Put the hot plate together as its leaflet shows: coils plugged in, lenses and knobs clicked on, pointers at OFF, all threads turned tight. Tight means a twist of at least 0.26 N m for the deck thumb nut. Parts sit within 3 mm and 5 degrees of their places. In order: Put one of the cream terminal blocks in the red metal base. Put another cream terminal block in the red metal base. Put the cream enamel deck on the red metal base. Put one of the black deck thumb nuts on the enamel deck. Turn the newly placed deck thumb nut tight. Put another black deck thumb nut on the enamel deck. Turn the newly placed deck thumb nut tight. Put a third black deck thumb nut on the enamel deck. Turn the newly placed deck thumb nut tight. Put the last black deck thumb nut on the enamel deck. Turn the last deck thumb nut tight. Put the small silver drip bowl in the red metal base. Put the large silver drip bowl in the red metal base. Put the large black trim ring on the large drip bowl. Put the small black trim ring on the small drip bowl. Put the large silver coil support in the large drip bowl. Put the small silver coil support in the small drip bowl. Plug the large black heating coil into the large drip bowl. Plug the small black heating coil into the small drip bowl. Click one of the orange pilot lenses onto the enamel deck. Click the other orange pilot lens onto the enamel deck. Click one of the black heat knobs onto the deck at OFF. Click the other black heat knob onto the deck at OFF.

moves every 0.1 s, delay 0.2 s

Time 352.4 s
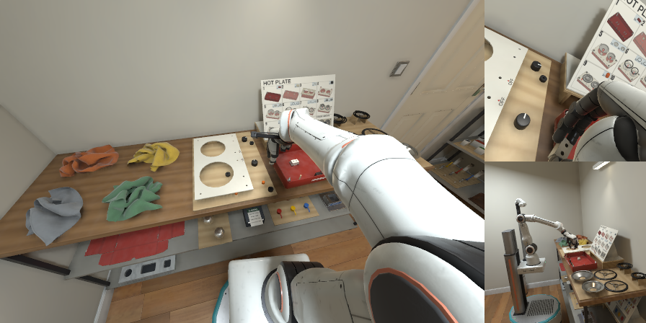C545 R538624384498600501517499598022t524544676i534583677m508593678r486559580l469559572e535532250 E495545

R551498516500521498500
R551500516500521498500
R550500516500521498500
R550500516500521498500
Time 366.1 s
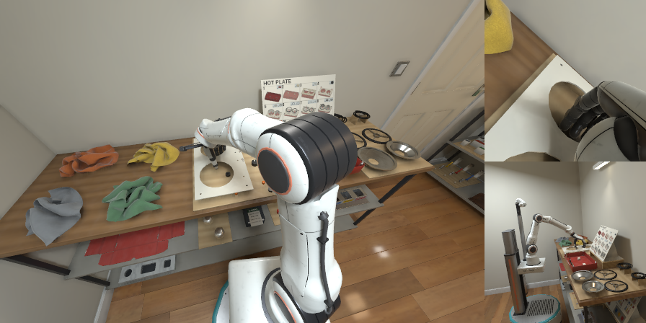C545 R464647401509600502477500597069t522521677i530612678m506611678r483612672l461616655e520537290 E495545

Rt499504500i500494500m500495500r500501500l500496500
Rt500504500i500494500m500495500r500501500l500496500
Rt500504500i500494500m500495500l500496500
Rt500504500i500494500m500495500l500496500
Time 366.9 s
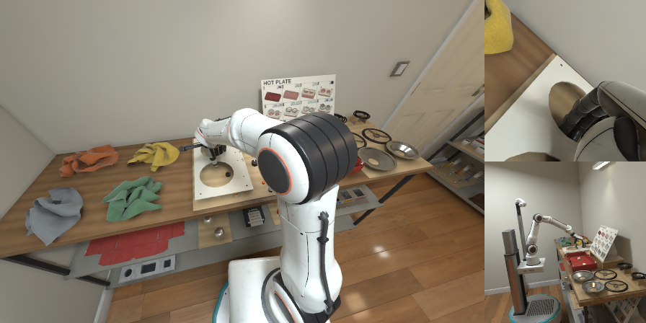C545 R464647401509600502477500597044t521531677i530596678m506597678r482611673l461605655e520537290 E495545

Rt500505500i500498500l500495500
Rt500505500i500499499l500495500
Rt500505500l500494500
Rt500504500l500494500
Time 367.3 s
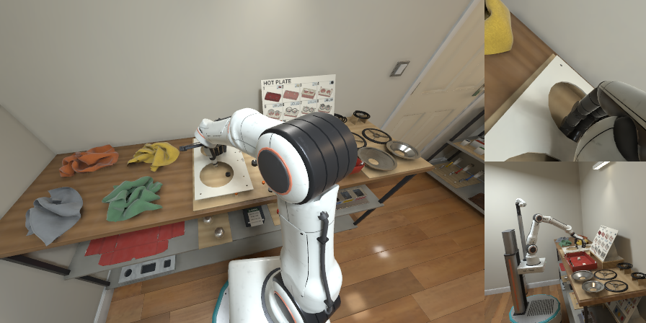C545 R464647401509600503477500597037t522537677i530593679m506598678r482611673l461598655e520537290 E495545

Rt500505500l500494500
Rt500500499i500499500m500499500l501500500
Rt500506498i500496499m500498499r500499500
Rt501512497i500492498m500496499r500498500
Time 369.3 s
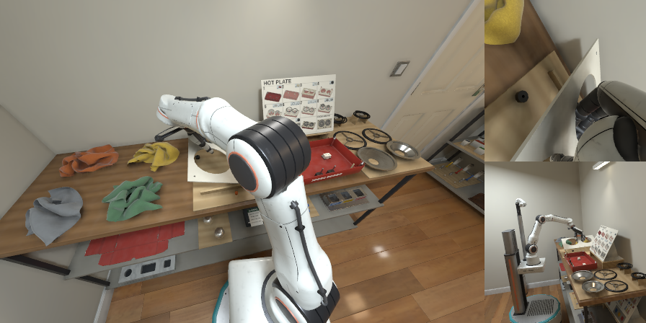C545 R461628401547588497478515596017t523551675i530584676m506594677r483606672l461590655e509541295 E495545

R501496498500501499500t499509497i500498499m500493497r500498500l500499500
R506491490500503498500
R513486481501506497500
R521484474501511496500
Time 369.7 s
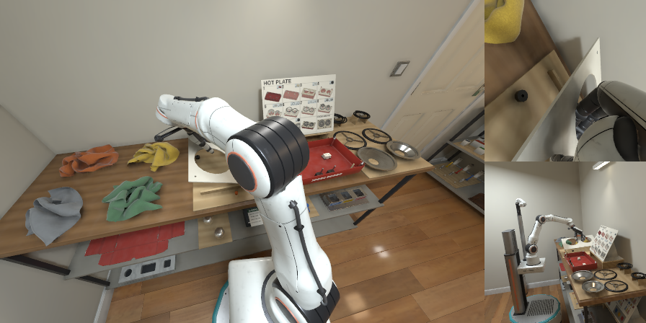C545 R461627401548588497478515596017t523550675i530583676m506594678r483606672l461590655e509542295 E495545

R526485472500514496500
R529488474499516497500
R531490477499518498500
R533493480499519498500
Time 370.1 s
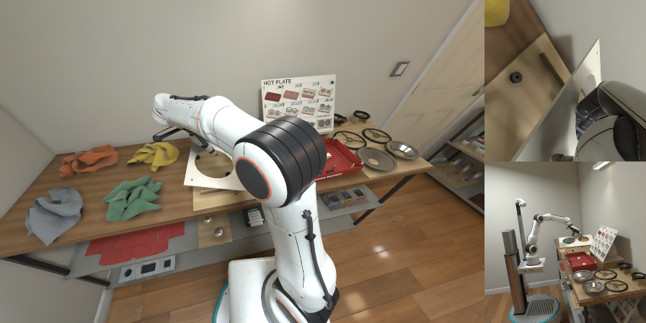C545 R471621389550586489496515599016t523551675i530583676m507593677r483605672l461589655e514537288 E495545

R535495484499519498500
R536496487499518498500
R538496489499518498500
R539496491499518499500
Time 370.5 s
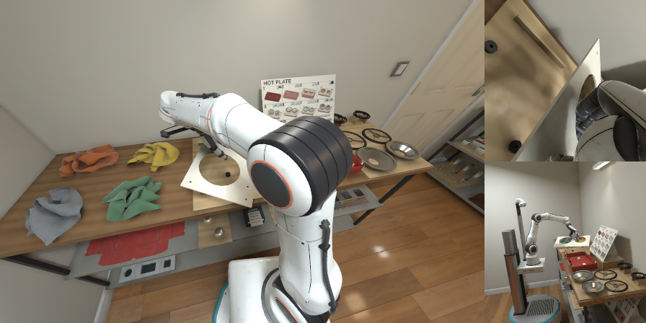C545 R485619380545586476524515596016t523551675i530583676m507593677r483605672l461589655e519535285 E495545

R540497492499518499500t498508498i500500501r500497499
R542497493499518498500
R542497495499518498500
R544497496499518498500
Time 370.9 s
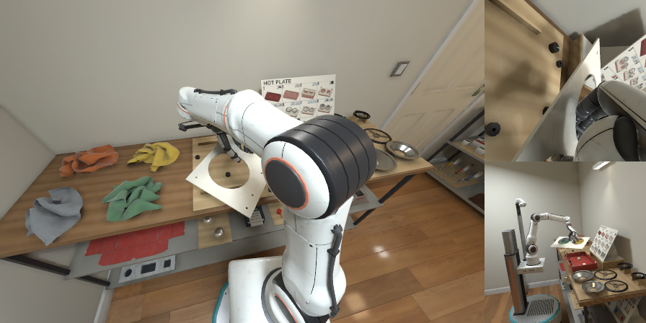C545 R501619376536586464548516586017t522550675i529584677m507593677r482605672l461589655e523534284 E495545

R544497497500518498500t498510497i500498499m499493498r500499500l500499500
R546498499500517498500
R547498502499516499500
R547498506499514499500
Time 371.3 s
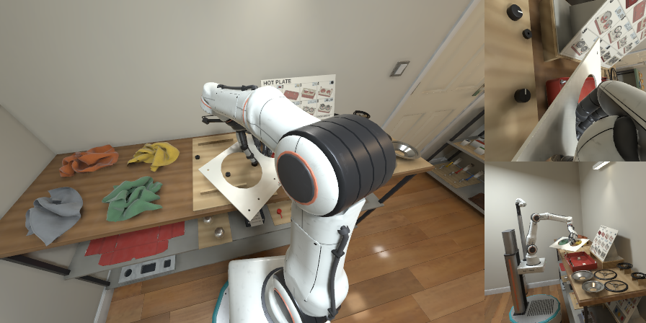C545 R519618374525586456570515570017t522550675i529583677m506593678r482605672l461589655e527534285 E495545

R546499509499513498500
R545499512499511498500
R543499515500509499500
R543499517500508499500
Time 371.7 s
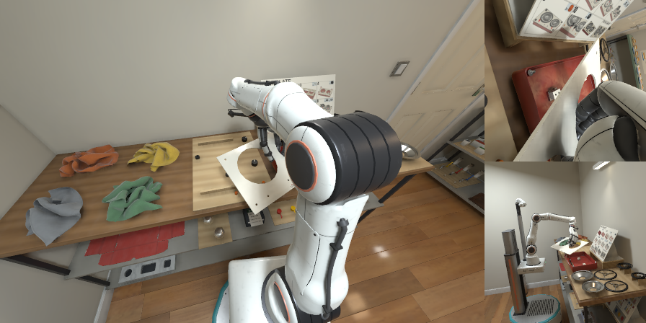C545 R539618377515586450583516553017t522550675i529583676m506593678r482605672l461588655e530535290 E495545

R543500517500508498500
R543500517500508498500
R543500517500508498500
R542501518499507499500
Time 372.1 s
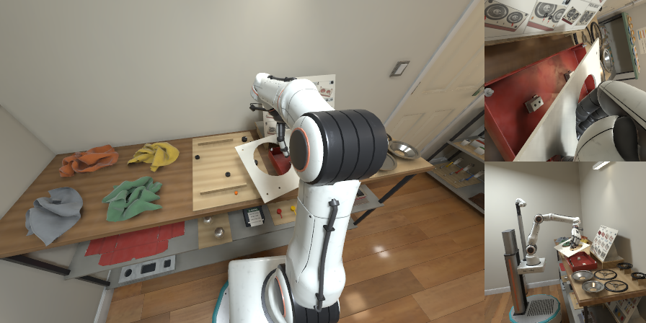C545 R557618384509585449590516541017t522550675i529583676m506593678r482605672l461588655e533539299 E495545

R540503519498506499500t499509498m500492497r501498500
R537505519497505498500
R533507518497504497500
R528508517496503497500
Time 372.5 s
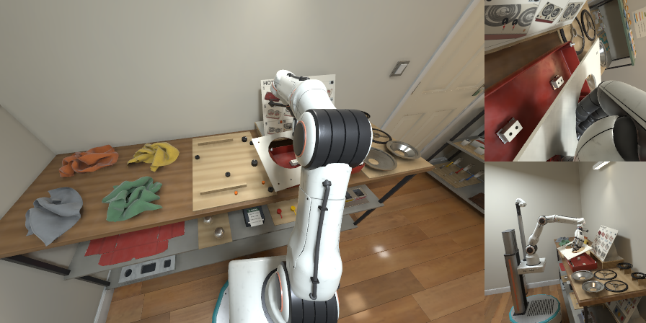C545 R575620393503584446594516531017t521550675i529583676m506593678r483605672l461588655e539546312 E495545

R526509517496503498500
R524509516496502498500
R519508513496501498500
R510504507
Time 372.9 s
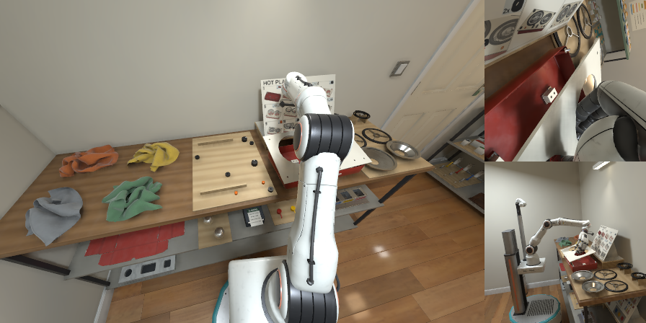C545 R587624400502581441596515524017t522550676i529583676m506593678r483605672l461588655e544557325 E495545

R503500502499500499500
hold
hold
hold
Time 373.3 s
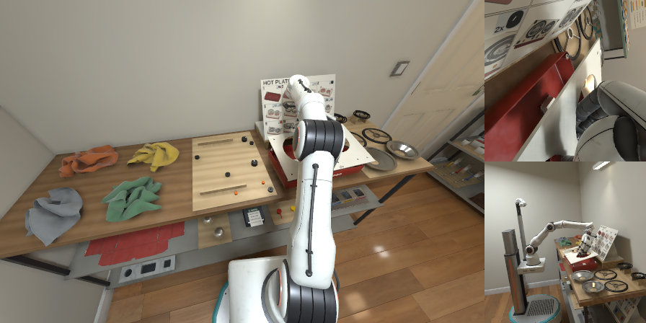C545 R591626403503579439596515523017t522550676i529583676m506593678r483605672l461588655e545560328 E495545

R500498499499500500500t499510497m500491496r500498499l500499500
R499502499
R499509498500500501500
R499511498
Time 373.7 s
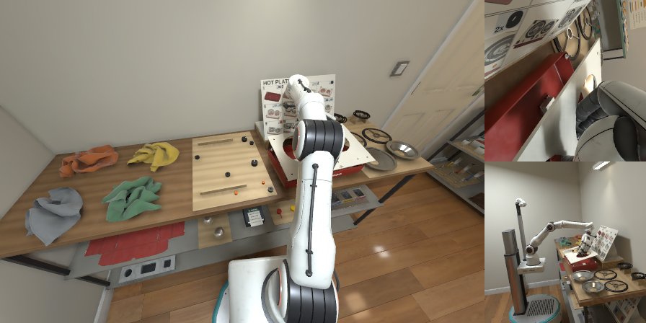C545 R591626403503579438596515523017t522550676i529583676m506593678r483605672l461588655e545561329 E495545

R500506498
R500501499
R500500500
R500500500
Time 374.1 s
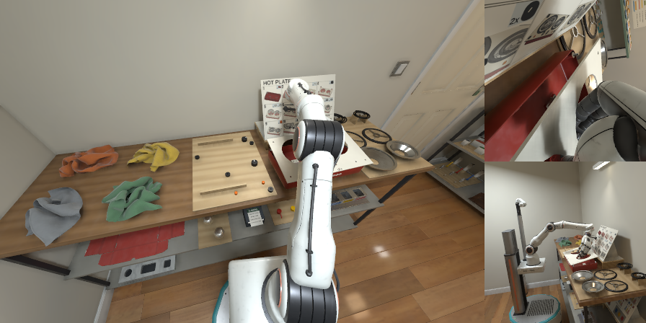C545 R591631403502579439596516523016t522550676i529583676m506593677r483605671l461587655e545561328 E495545

R499500499t498510497i500500501
R499500498
R499500497
R500500498i500498499r500499500
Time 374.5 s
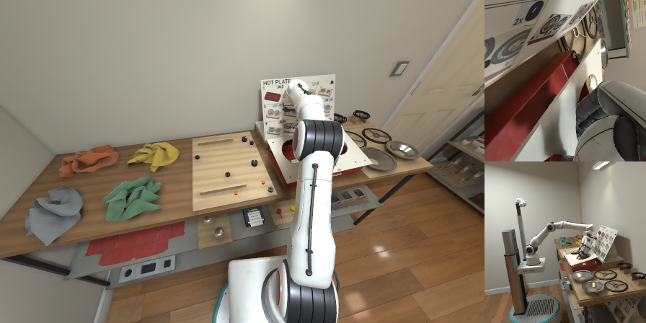C545 R591632403502579439596516523017t522550676i529584677m506592677r483605671l461587655e545561329 E495545

R501500498
R502500499
R501500500
R500500501
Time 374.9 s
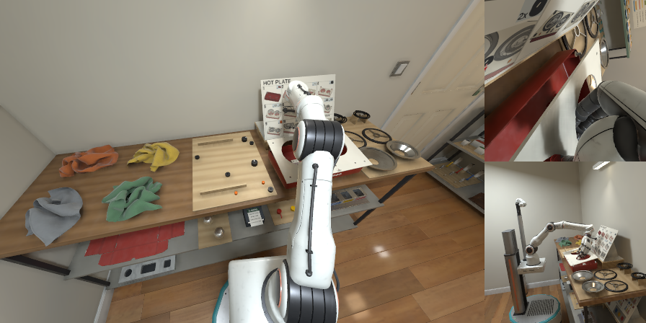C545 R591632403502579438596516523016t522550676i529584677m506592677r483605671l461587655e545561329 E495545

R499500501
R498500500
R498500498
R499500498
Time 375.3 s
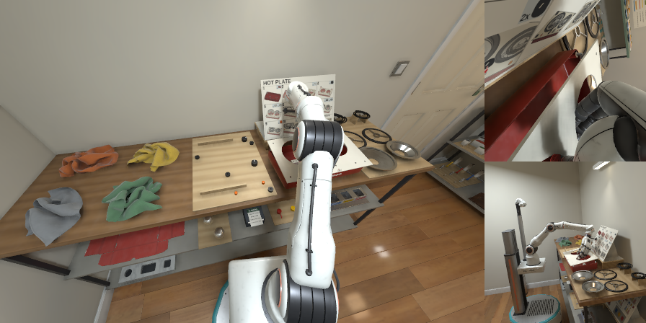C545 R591633403502579438596516523016t521550676i529584677m506591677r482605671l461587655e545561329 E495545

R500501498500500501500
R501501499
hold
Ri501497500m500496499
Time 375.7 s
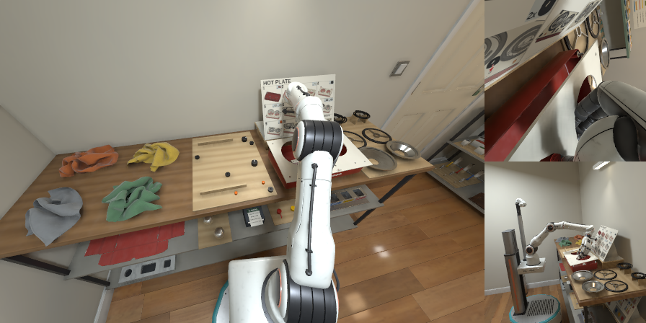C545 R591634403502578438596516523015t521550676i529584677m506590676r483606671l461587655e545562329 E495545

R500498498
hold
hold
R500493500
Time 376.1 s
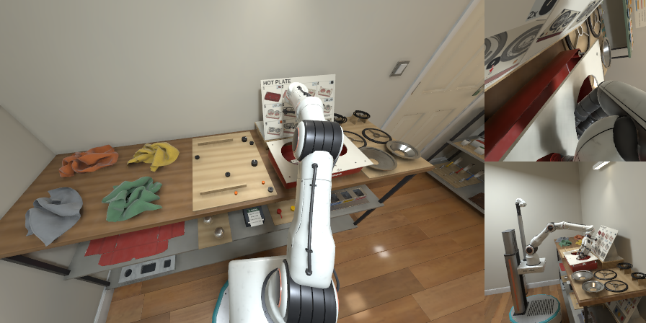C545 R591634403501578438596516523015t522550676i530584678m506589676r483606671l461587655e545561329 E495545

R499488500
R499484499501499500500
R500483498502499500500
R501482498502500500500
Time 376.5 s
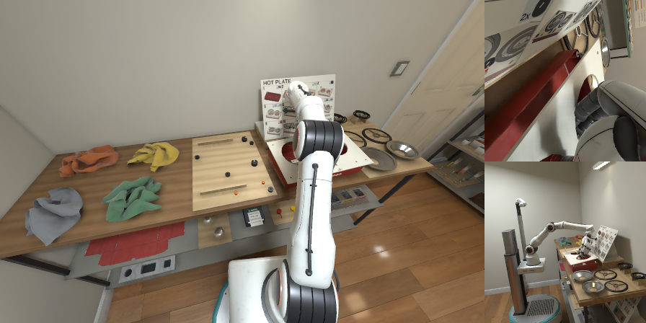C545 R591632403501579439596516523015t521550676i530584677m506589677r483606672l461587655e545560328 E495545

R500483498502500501500
R500489499
R500495499
Rt500511497
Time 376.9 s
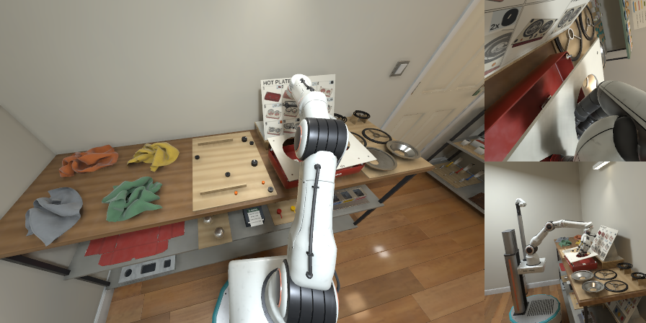C545 R591625403501581442596516524015t521550676i530583677m506589677r483606672l461587655e545558326 E495545

hold
hold
hold
R499498498
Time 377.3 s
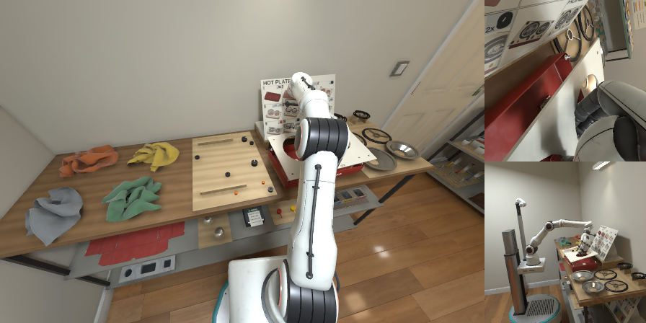C545 R591625403501581441596517524015t522550676i530583677m506589677r483606672l461587655e545558326 E495545

hold
hold
hold
R499503500500501500500
R499508500500501501500
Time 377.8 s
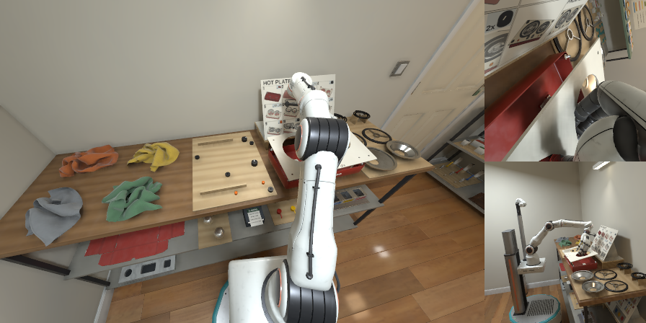C545 R591625403501581441596516524015t522550676i530583677m506589677r483606672l461587655e545557326 E495545

R500511500500501502500
R500509500
R500506500500500501500
R500502500m500497499
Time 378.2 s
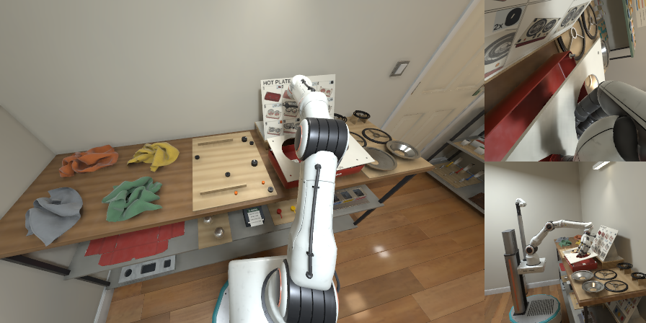C545 R590630403498581442596518523015t522550676i530583677m506589677r483606672l461587655e545559327 E495545

R500500499
R499500500
R498501499
R498501498500500500500
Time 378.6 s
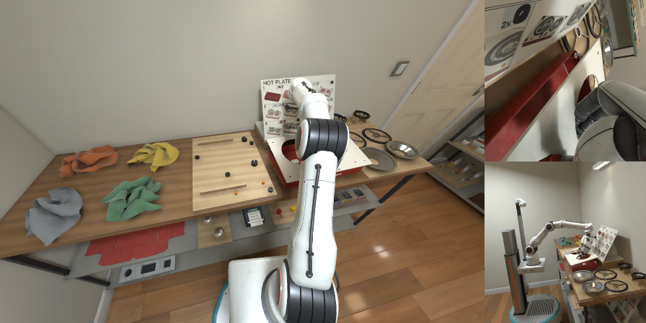C545 R590632403498581442595519523015t522550676i530583677m506589677r483606672l461587655e546559327 E495545

hold
R500500497
R501500497
R502500498
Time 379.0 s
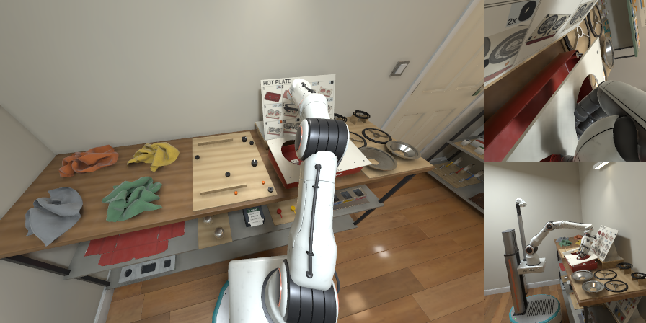C545 R590632403498582442595519524015t522550676i530583677m506589677r483607672l461587655e545558326 E495545

R502500500
R501500502t500511497i499496499r499497500l500499500
R499500502
R498500500
